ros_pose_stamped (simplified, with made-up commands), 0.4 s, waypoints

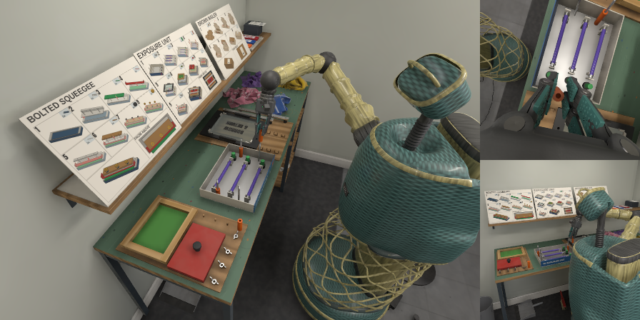R 567 -258 216, 9 33 -94, 96 -27 0, 19. Camera 602 747 937, 5 -74 -68, -100 -8 2
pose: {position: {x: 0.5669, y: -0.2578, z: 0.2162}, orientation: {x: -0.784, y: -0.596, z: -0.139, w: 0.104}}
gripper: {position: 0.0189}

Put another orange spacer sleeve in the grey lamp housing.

pose: {position: {x: 0.5667, y: -0.2576, z: 0.1387}, orientation: {x: -0.784, y: -0.596, z: -0.140, w: 0.104}}
gripper: {position: 0.0000}
